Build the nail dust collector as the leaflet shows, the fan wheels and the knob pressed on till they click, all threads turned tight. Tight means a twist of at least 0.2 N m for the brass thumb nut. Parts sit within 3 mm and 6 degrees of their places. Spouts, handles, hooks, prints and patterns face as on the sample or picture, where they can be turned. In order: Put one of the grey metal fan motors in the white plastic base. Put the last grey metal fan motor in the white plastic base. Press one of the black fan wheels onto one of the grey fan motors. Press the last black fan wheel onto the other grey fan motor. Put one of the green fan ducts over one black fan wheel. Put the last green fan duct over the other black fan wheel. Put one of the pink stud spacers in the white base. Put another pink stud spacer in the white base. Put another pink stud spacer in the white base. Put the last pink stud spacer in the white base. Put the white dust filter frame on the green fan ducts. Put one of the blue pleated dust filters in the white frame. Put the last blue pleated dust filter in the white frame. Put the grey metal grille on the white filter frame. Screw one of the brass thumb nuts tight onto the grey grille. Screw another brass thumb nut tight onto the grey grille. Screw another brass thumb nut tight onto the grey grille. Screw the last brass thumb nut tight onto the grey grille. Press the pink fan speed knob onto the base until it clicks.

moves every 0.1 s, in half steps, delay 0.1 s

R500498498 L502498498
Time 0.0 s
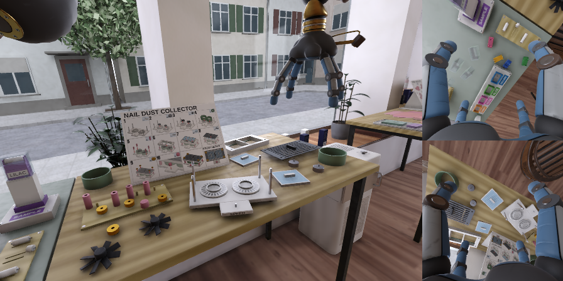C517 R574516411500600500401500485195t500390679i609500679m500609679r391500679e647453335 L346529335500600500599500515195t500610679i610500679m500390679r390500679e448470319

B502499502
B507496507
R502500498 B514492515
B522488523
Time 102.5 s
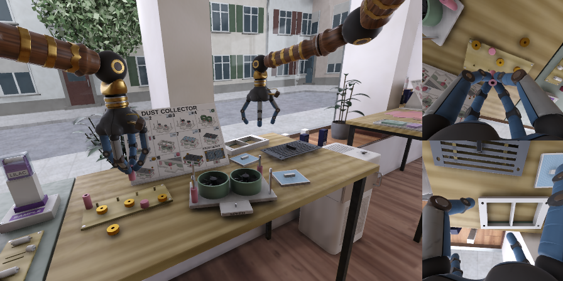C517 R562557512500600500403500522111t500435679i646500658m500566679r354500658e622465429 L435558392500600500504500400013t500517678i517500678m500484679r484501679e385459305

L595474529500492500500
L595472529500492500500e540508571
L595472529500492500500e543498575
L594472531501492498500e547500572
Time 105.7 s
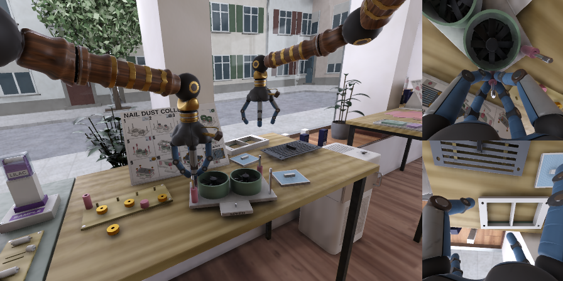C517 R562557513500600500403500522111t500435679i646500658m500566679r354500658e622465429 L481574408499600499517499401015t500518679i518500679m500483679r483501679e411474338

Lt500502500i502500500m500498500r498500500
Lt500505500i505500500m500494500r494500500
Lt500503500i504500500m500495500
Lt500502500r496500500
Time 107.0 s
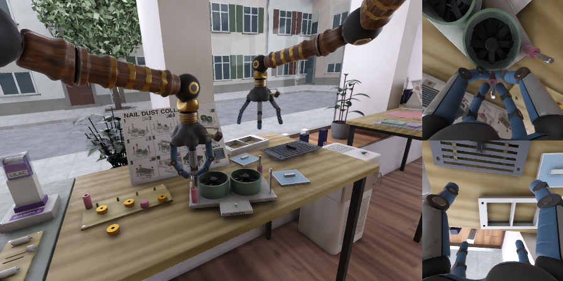C517 R562557512500600500403500522195t500392680i611500678m500608680r388500678e622465429 L481575408499600499517499401026t500523679i523500679m500477679r476501679e411475337

Rt500506500i497500500m500498500r503500500 L499496497
Rt500514500i492500500m500493500r509500500 L499488497
Ri489500500m500489500r512500500 L499476497
Rt500509500i489500500m500490500r511500500 L501458498
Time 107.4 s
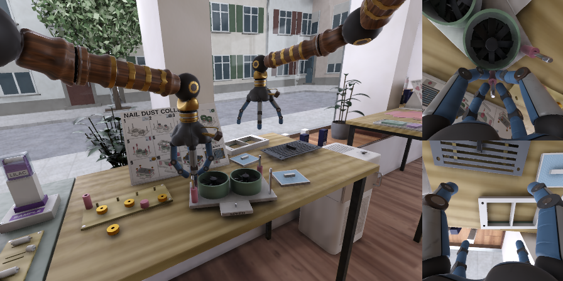C517 R562557512500600500403500522191t500396679i606500679m500606680r394500679e622465429 L481574408499600499517499401026t500523679i523500679m500477679r476501679e411474337

Rt500506500i489500500m500490500r511500500 L499442497e490470506
Rt500505500i489500499m500490499r511500499 L480432490e479460498
Rt500505500i489500500m500490500r511500500 L458430486t500502500i502500500m500498500r499499500e465460480
Rt500505500i489500500m500490500r511500500 L430456479t500503500i503500500m500497500r498499500e456470463
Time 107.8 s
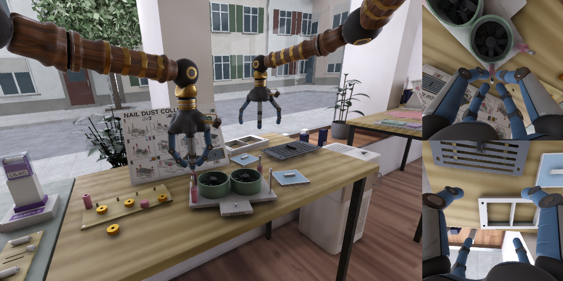C517 R562557513500600500403500522166t500407679i592500679m500592679r409500679e622465429 L480562408499600500517500401026t500523679i523500679m500477679r476501679e407468337

Rt500507500i488500500m500489500r512500500 L409490473
Rt500508500i488500500m500489500r511500500 L400510468
Rt500508500i488500500m500489500r512500500 L400512468r499500500e458498437
Rt500508500i488500500m500489500r512500500 L403514470e462494441
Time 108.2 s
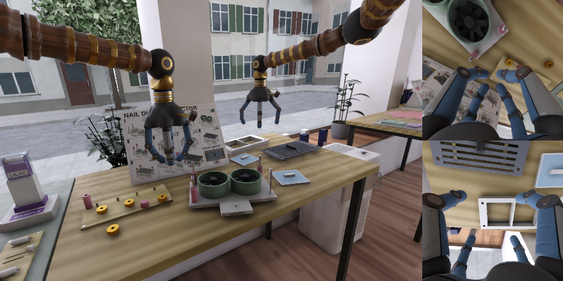C517 R561557512500600500403500522145t500415679i577500679m500579679r423500679e622465429 L462558403499600500517500401032t500526679i526500679m500474679r475500679e396464325

Rt500509500i488500500m500489500r512500500 L403514470e466492443
Rt500509500i488500500m500488500r512500500 L402514469e469492442
Rt500509500i488500500m500488500r512500500 L401514471500498500500e473496442
Rt500511500i488500500m500488500r512500500 L402516469e477498444
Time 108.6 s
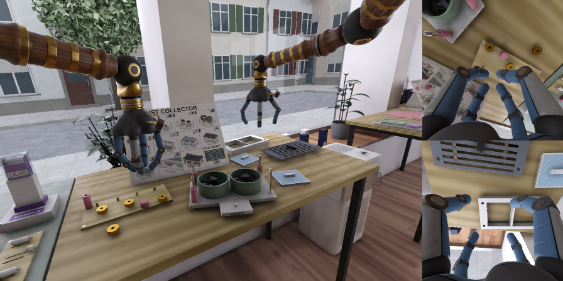C517 R562557513500600500403500522121t500426679i563500679m500566679r437500679e622465429 L440561397499600500516500401032t500526679i526500679m500474679r474500679e388462311

Rt500512500i488500500m500487500r512500500 L402514469500500500500e479496447
Rt500512500i488500500m500487500r513500500 L403514470e482496451
Rt500512500i488500500m500487500r512500500 L403514470500500500500e485498454
Rt500513500i487500500m500487500r513500500 L413512473e489498463
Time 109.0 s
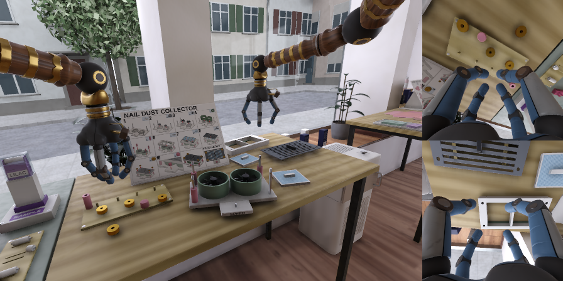C517 R561557512500600500403500522092t500440679i549500679m500551679r451500679e622465429 L419565391500600500517500401032t500526679i526500679m500474679r474500679e383461298

Rt500513500i487500500m500487500r513500500 L425510476e492498471
Rt500513500i487500500m500487500r513500500 L445506484
Rt500513499i487500499m500486499r512500499 L470504489
Rt500513499i494500499m500493499r506500499 L487500496
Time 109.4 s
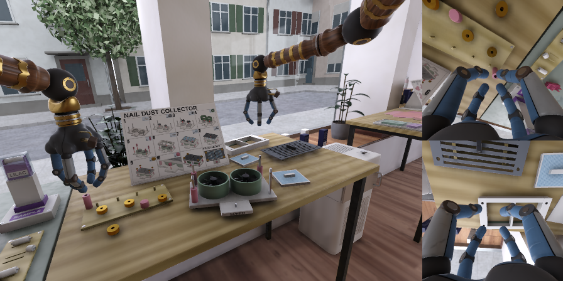C517 R561557512500600500403500522060t500456679i534500679m500536680r466500679e622465429 L402567386500600499517499401032t500526679i526500679m500474679r474500679e380461290

Rt500512500i495500500m500493500r505500500
Rt500505501i499500500m500498500r501500500 L501498498
Rt500501499i493500498m500492498r507500498
Rt500502500i499500500m500498500r501500500
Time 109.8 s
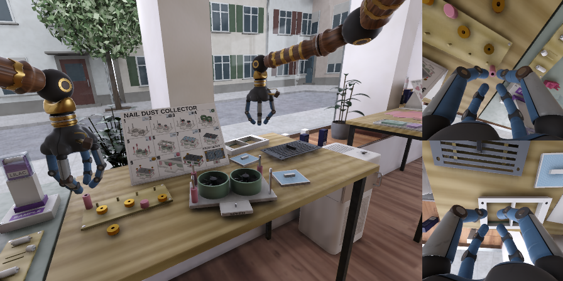C517 R561557512500600500403500522037t500470679i526500679m500527679r473500679e622465429 L400567386500600499517499401032t500526679i526500679m500474679r474500679e380461289

Rt500503499i498500499m500497499r502500499
Rt500506498i495500497m500494497r506500497
Rt500501500i501500500m500502500r499500500
Ri500500501m500501500r500500501
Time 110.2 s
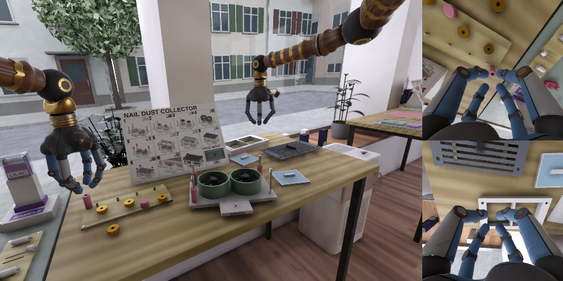C517 R561557512500600500403500522031t500472678i524500678m500523678r476500678e622465429 L400567385500600499517499401032t500526679i526500679m500474679r474500679e380461289

Rt500503499i496500498m500496498r504500498
Rt500508497i489500495m500489495r511500495
Rt500509496i488500494m500488494r512500494 L501510498
Rt500498502i507500503m500507503r493500503 L501522498
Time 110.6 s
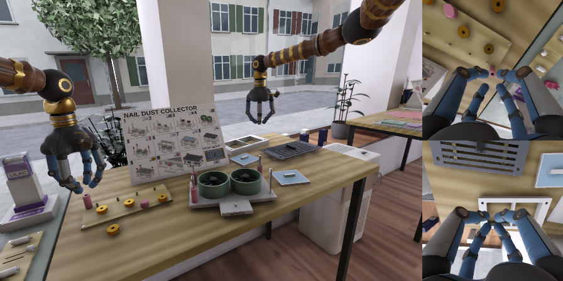C517 R561557512500600500403500522017t500479676i516500674m500516674r484500674e622465429 L400568386500600499517500401032t500526679i526500679m500474679r474500679e380461289

L501534498
Ri511500505r489500505 L499538497503500499500t500498500i498500500m500503500r503500500
Rt500498501 L500532496t500495500i495500500m500505500r506500500e507518508
L500520496t500495500m500505500
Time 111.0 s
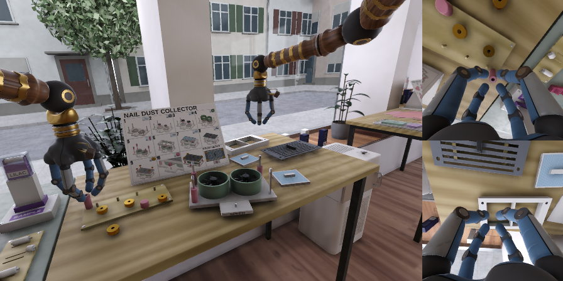C517 R561557512500600500403500522029t500475679i524500678m500524678r476500678e622465429 L401575386501600500517500401030t500525679i525500679m500475679r475500679e382465290

L501510498t500495500i494500500m500506500r506500500
Lt500495500i494500500m500506500r506500500
Lt500495500i494500500m500506500r506500500
Lt500495500i494500499m500506499r507500499
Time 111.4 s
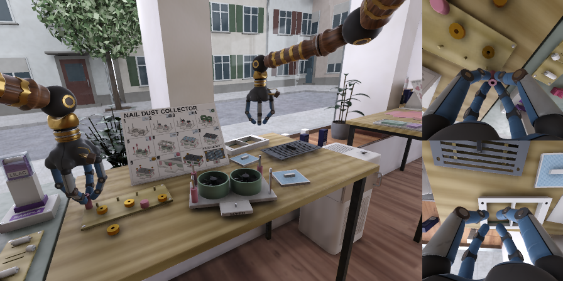C517 R561557512500600500403500522030t500475679i525500678m500525678r475500679e622465429 L401577386500600500517500401017t500518679i519500679m500482680r482500680e382466290

Lt500498499i497500498m500504498r504500498
Lt500495496i491500494m500509494r509500494
Lt500491494i486500492m500514492r515500491
Lt500490494i484500491m500515491r516500490
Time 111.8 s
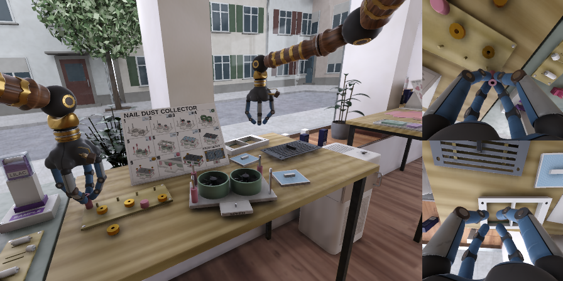C517 R561557512500600500403500522030t500475679i525500678m500525678r475500679e622465429 L401577386500600500517500401014t500517679i517500679m500484679r484500679e382466290

Li485500492
L502488496r515500491
L502474496
L504454497r515500492
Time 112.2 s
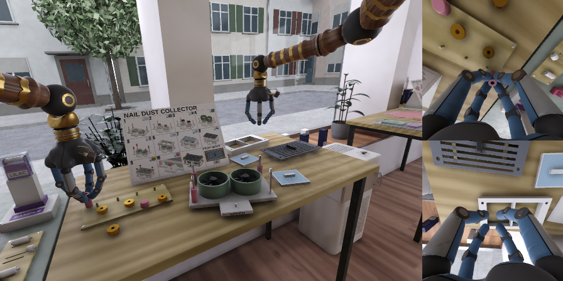C517 R561557512500600500403500522030t500475679i525500678m500525678r475500679e622465429 L401576385500600501517500401013t500517678i517501679m500484678r484500679e382466290

L512438499
L541436498e495468515
L574446499e499476524
L596462501e505490534
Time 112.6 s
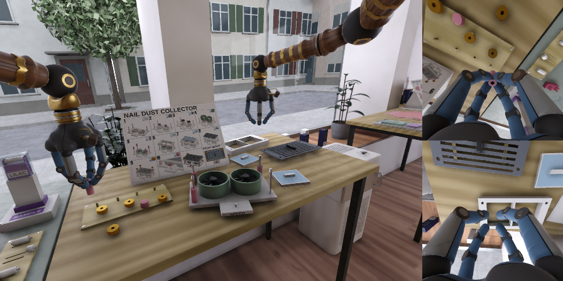C517 R561557512500600500403500522030t500475679i525500678m500525678r475500679e622465429 L407563385500600501517501401013t500517678i517501679m500484678r484500679e380460289

L605474501e511502541
L606480499e514506545
L607482500
L606480499
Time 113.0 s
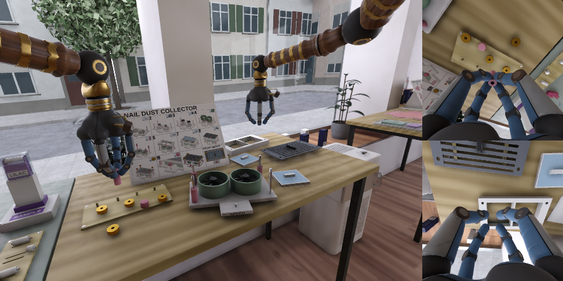C517 R562557512500600500403500522030t500475679i525500678m500525678r475500679e622465429 L429558386500600501517501401013t500517678i517501679m500484678r484500679e381458296

L606478499e523510556
L606480499e527508563
L606480499e531510564
L606480499e534514566
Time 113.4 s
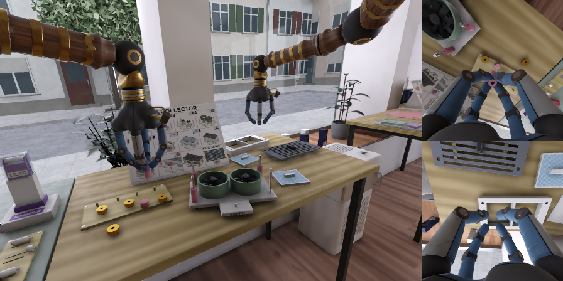C517 R561557512500600500403500522030t500475679i525500678m500525678r475500679e622465429 L450554386500600500517501401013t500517678i517501679m500484678r484500679e386460307

L606480499e538512568
L606482497
L606482497
L606488499e554518571
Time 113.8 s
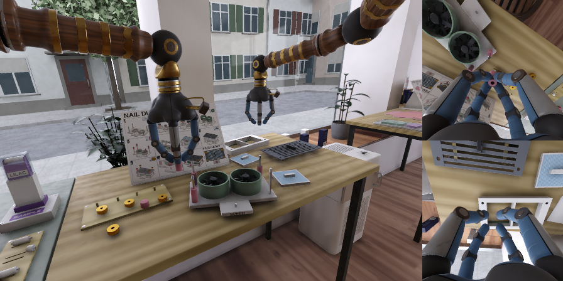C517 R562557513500600500403500522030t500475679i525500678m500525678r475500679e622465429 L476550387500600500517500401013t500517678i517501679m500484678r484500679e394463321

L607492500e559514574
L607494500e566518570
L606494499e569516568
L606492499
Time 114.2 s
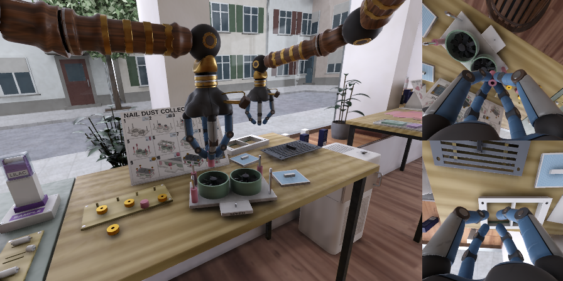C517 R562557513500600500403500522030t500475679i525500678m500525678r475500679e622465429 L500548387500600500517500401013t500517678i517501679m500484678r484500679e406466337

L608492498
L606494497e582514561
L606494499e583508557
L597494499e579508548
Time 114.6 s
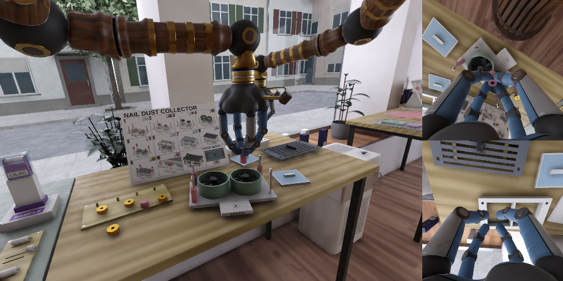C517 R562557512500600500403500522030t500475679i525500678m500525678r475500679e622465429 L521547387500600500517500401013t500517678i517501679m500484678r484500679e424470351

L584494497e571508537
L560494496e550506525
L535496497e530502515
L515498496
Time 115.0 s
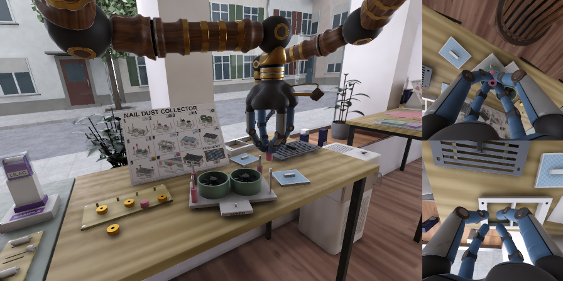C517 R562557513500600500403500522030t500475679i525500678m500525678r475500679e622465429 L540546387500600500517500401013t500517678i517501679m500484678r484500679e439471360

hold
hold
hold
L498514499t500490495m499513493r515501491
